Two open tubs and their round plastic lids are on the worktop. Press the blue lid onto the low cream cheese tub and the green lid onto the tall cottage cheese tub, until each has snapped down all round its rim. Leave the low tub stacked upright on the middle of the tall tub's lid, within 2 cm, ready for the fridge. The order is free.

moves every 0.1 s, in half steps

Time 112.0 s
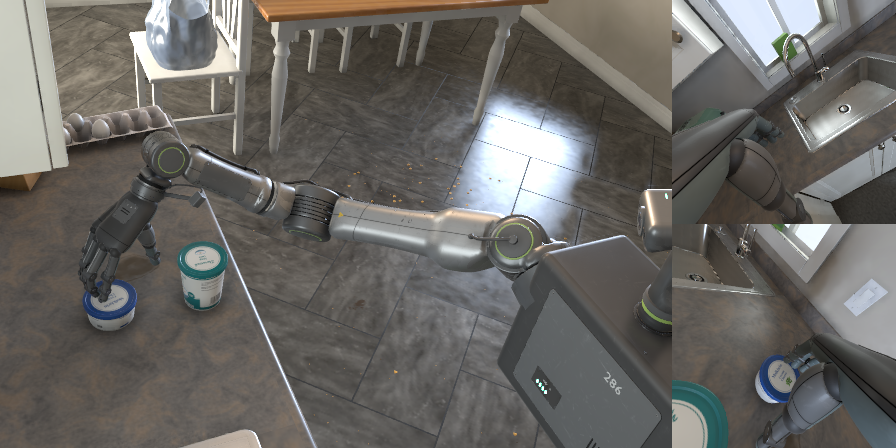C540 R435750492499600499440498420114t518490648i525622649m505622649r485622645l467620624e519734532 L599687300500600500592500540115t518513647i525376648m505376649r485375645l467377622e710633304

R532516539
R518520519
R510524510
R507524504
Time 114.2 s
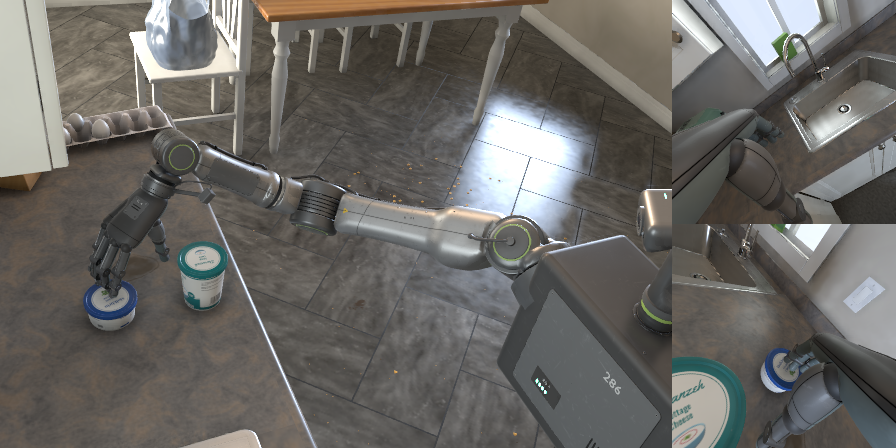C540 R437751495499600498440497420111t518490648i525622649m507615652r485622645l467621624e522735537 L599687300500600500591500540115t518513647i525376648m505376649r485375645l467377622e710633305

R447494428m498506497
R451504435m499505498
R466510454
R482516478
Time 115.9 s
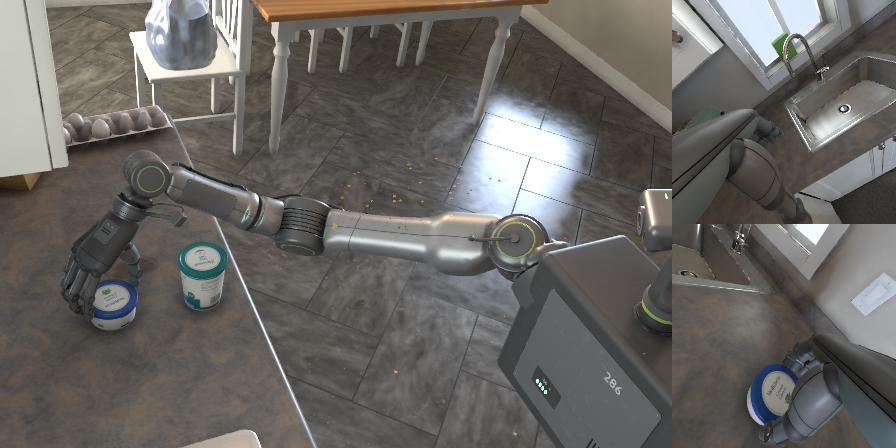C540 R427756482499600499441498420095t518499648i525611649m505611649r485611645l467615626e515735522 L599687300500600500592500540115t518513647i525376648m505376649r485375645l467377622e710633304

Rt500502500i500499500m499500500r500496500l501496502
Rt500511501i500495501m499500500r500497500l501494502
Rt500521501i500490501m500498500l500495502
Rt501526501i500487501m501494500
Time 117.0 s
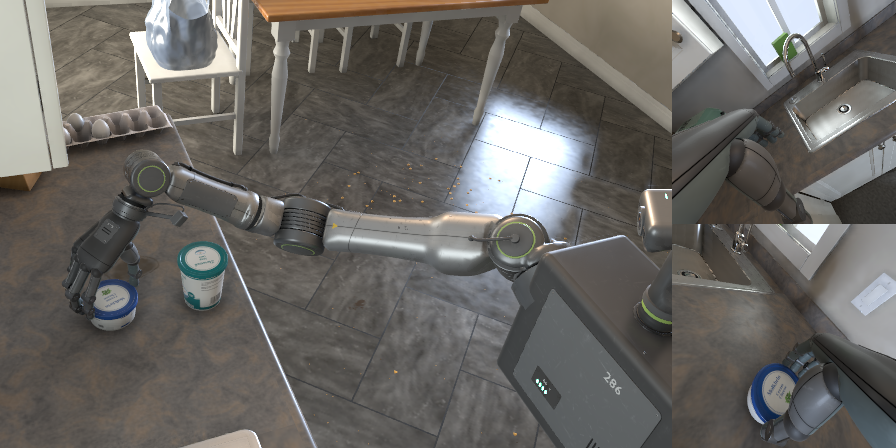C540 R427755482499600499441499420092t517502648i525612649m504612649r485606645l467608629e515735522 L599687300500600500592500540115t518513647i525376648m505376649r485375645l467377622e710633304

R524438509
R533418512
R539398514
R546386515
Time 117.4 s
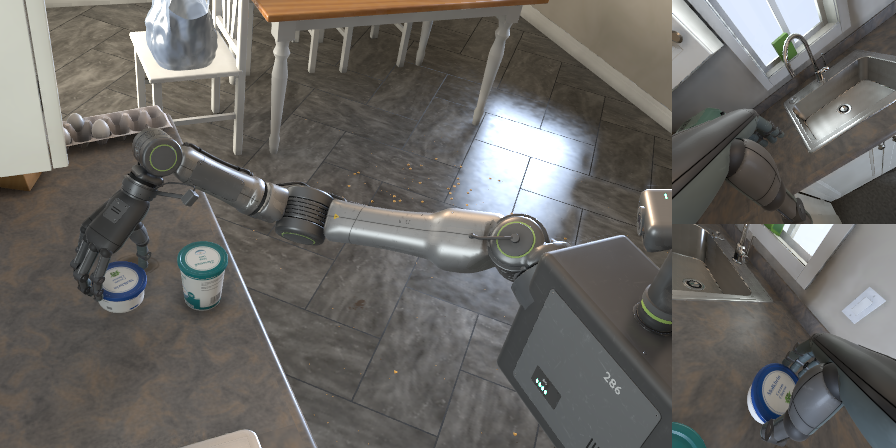C540 R432742484499600499441498420092t518502648i525612649m504612649r485606645l467608629e515731526 L599687300500600500592500540115t518513647i525376648m505376649r485375645l467377622e710633304

R556382522
R569388526
R587406533
R602424538
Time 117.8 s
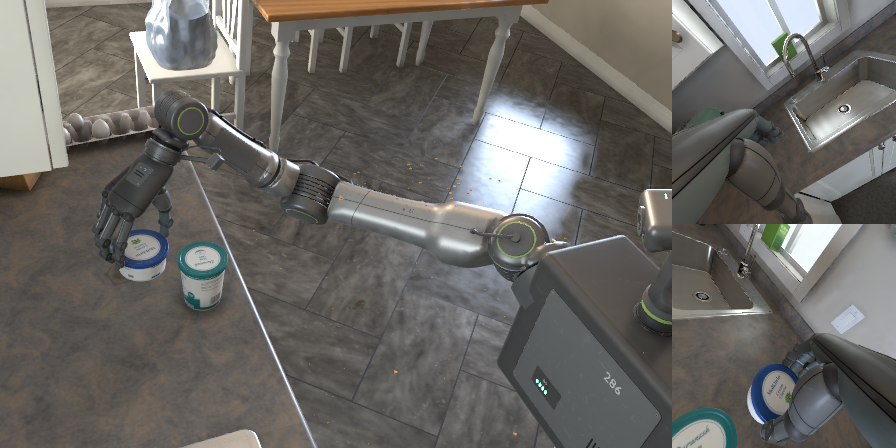C540 R444724489498600499440498420092t518502648i525612649m504612649r485606645l467608629e517723534 L599687300500600500592500540115t518513647i525376648m505376649r485375645l467377622e710633304

R609448542
R610466543
R602482538
R590492532
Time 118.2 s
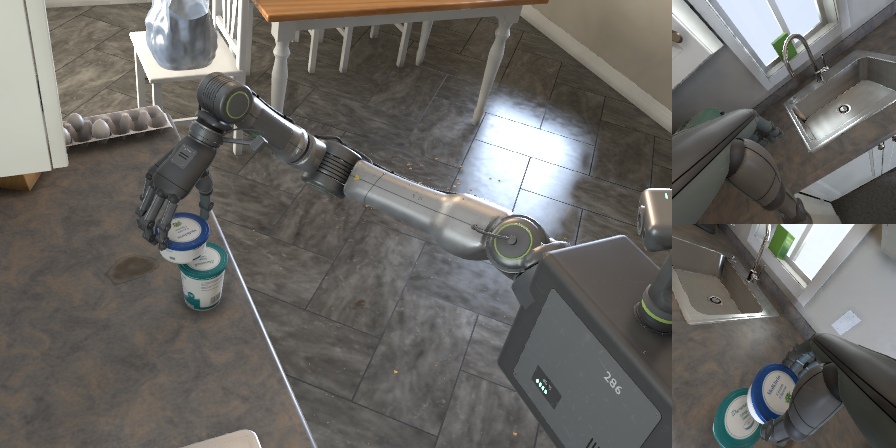C540 R461719496498600499441498420092t518502648i525612649m504612649r485606645l467608629e527719552 L599687300500600500592500540115t518513647i525376648m505376649r485375645l467377622e710633304

R573504525
R552514518
R531514510
hold
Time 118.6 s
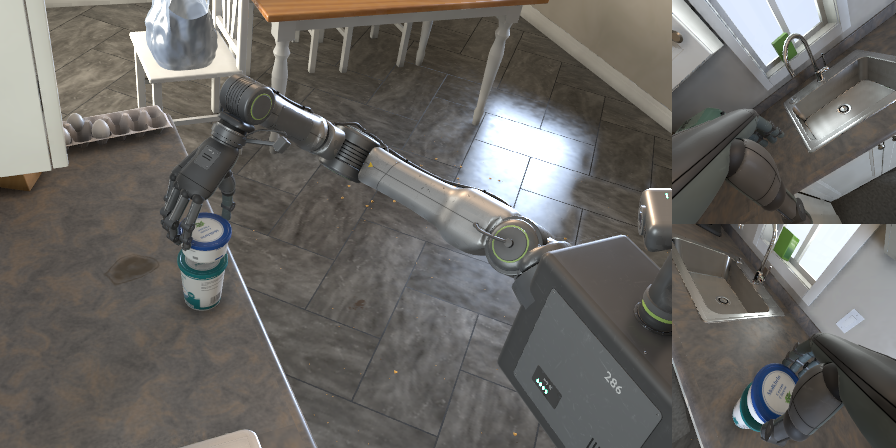C540 R469721498499600499441498420092t518502648i525612649m504612649r485606645l467608629e536716563 L599687300500600500592500540115t518513647i525376648m505376649r485375645l467377622e710633305

hold
hold
hold
Rt502523500i498485501m502493500
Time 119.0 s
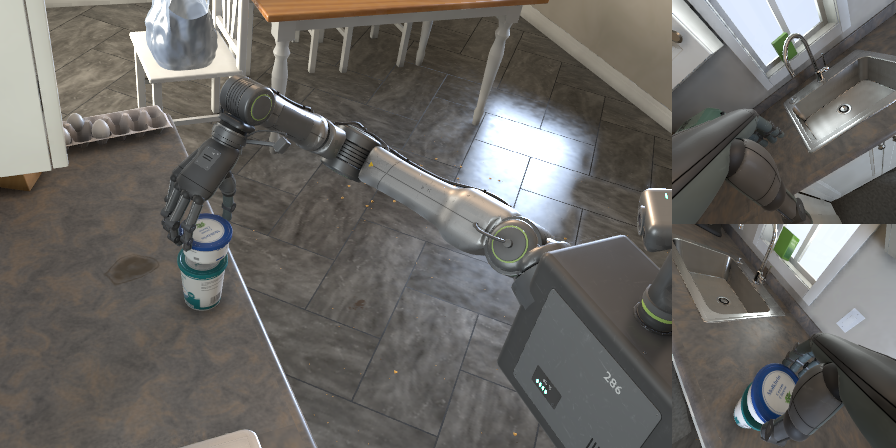C540 R469721499499600499441498420092t518502648i525612649m504612649r485606645l467608629e537716564 L599687300500600500592500540115t518513647i525376648m505376649r485375645l467377622e710633305

R503498500
R500508500
R499520499501500501500
R499526499
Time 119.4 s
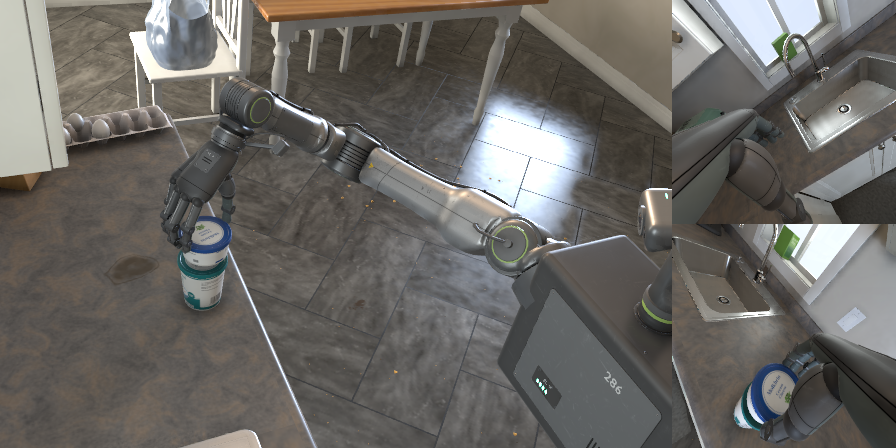C540 R469723499499600499441498420092t518502648i524612649m505612649r485606645l467608629e537717564 L599687300500600500592500540115t518513647i525376648m505376649r485375645l467377622e710633305

R501526499
R503520500501500501500
R503514500
hold
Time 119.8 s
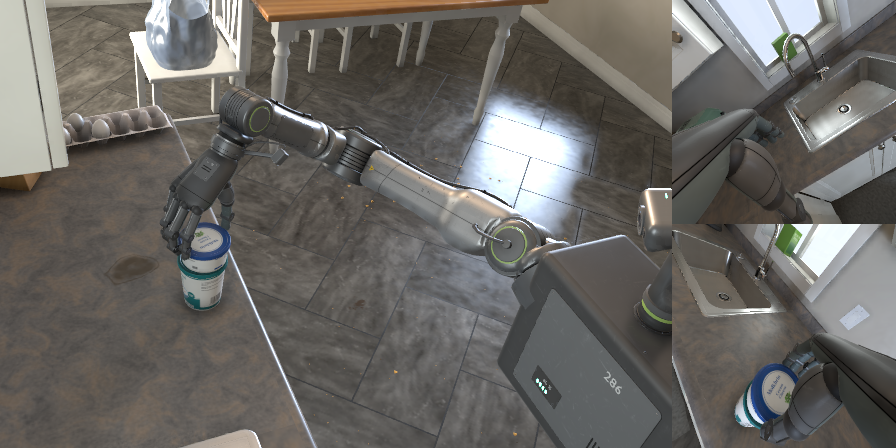C540 R469727499499600500441499420092t518502648i524612649m505612649r485606645l467608629e538719565 L599687300500600500592500540115t518513647i525376648m505376649r485375645l467377622e710633304

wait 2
Rt500511501i500493501m500496500
Rt500501500i501500500m500500501
R503496500t500499500i500501500m500501500r500501500l500501500
R503494500
R503488500t500499500i499501500m500501499r500502500l500502499
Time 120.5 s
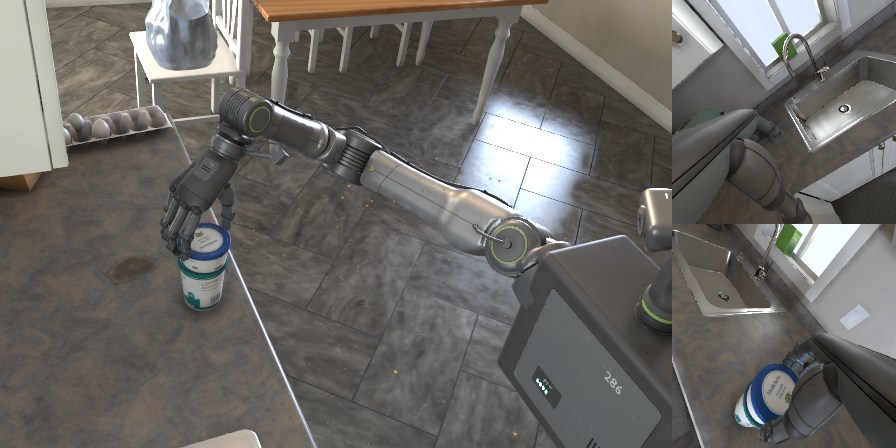C540 R469727499499600500441499420096t518500648i525614649m505614649r485607645l467608629e538719564 L599687300500600500592500540115t518513647i525376648m505376649r485375645l467377622e710633305

R503480500m500501500r500502500
R504466498t500495500i500505500m500505500r500506500l500506498
R507458498t500491500i500504501m500508500r500512500l500508497
R525454494i501506500r500512500l499513494
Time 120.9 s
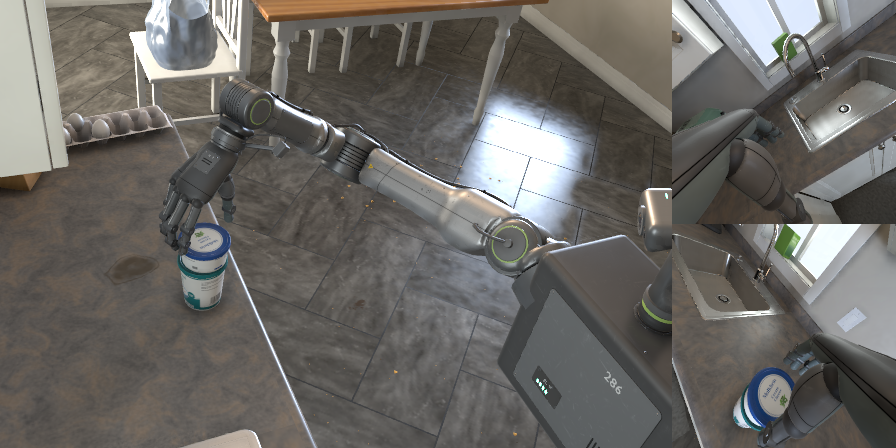C540 R469723498499600499441499420106t518494648i524618649m505618649r485613645l468611628e537717564 L599687300500600500592500540115t518513647i525376648m505376649r485375645l467377622e710633305

R551458487r500509500l499509496
R581466478t500499500m500501500l499507497
R607476471
R621486468
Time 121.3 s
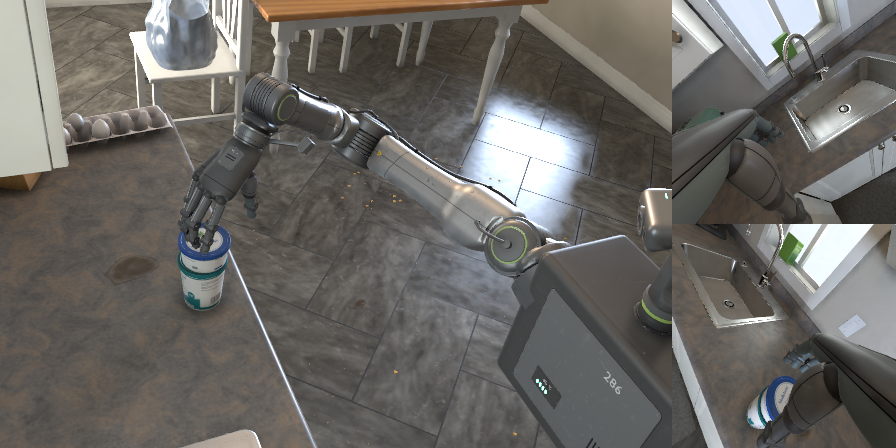C540 R482717495498600500440499420114t518490648i525621649m505622649r485622645l467619624e542710569 L599687300500600500592500540115t518513647i525376648m505376649r485375645l467377622e710633305

R625492466499500499500
R616496467
R602498470497500497500
R579498478
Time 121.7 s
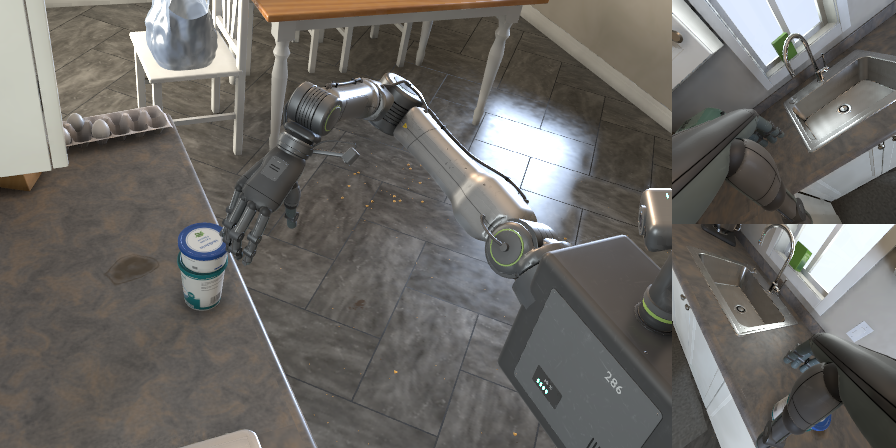C540 R500717490498600500441499420114t518490648i525621649m505622649r485622645l467619624e556693578 L599687300500600500592500540115t518513647i525376648m505376649r485375645l467377622e709633305

R555498485
R538498489e571380501
R527498489e567368486
R520498491e550392481
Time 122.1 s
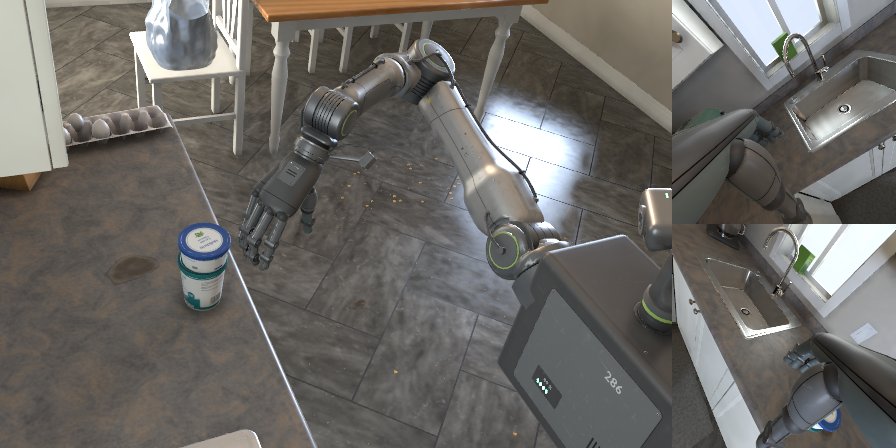C540 R506717488499600499441499420114t518490648i525621649m505622649r485622645l467619624e568673580 L599687300500600500592500540115t518513647i525376648m505376649r485375645l467377622e709633305

Re526438486
hold
hold
hold
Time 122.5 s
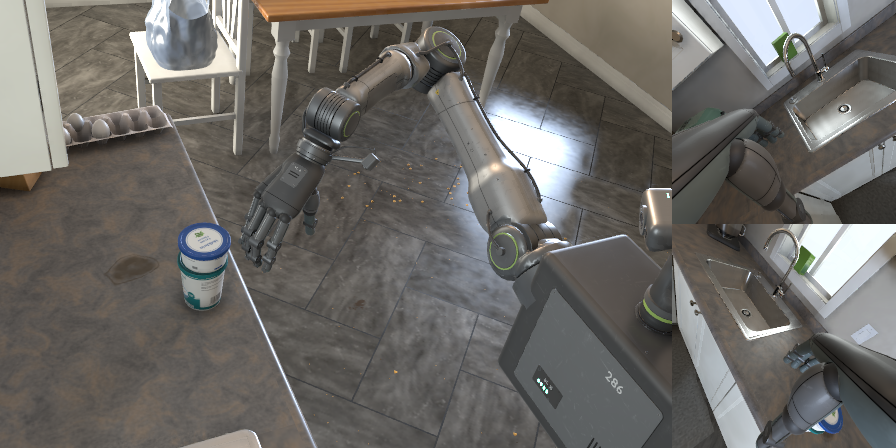C540 R507716487499600499441499420114t518490648i525621649m505622649r485622645l467619624e571665578 L599687300500600500592500540115t518513647i525376648m505376649r485375645l467377622e709633305

hold
hold
hold
hold
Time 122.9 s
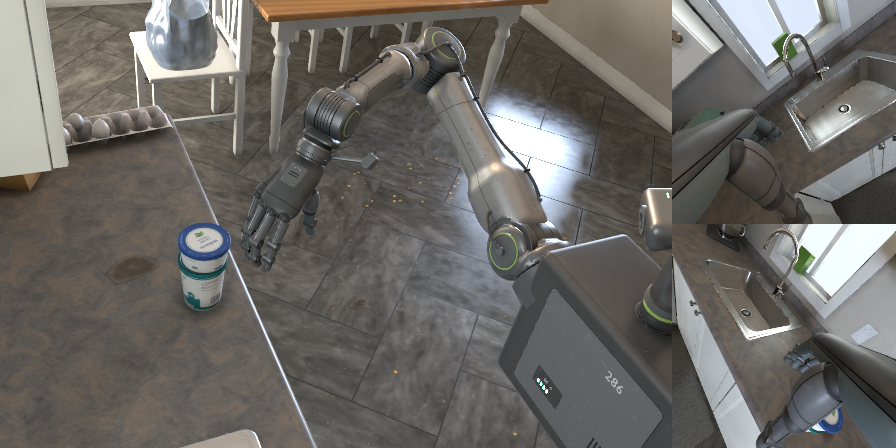C540 R507716487499600499440499420114t518490648i525621649m505622649r485622645l467619624e571665578 L599687300500600500592500540115t518513647i525376648m505376649r485375645l467377622e709633304

hold
hold
hold
hold
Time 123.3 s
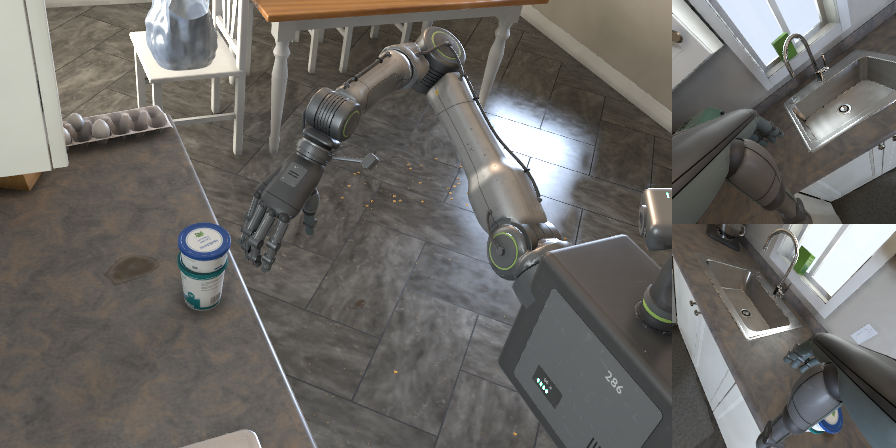C540 R507716487499600499440499420114t518490648i525621649m505622649r485622645l467619624e571665578 L599687300500600500592500540115t518513647i525376648m505376649r485375645l467377622e709633304

done
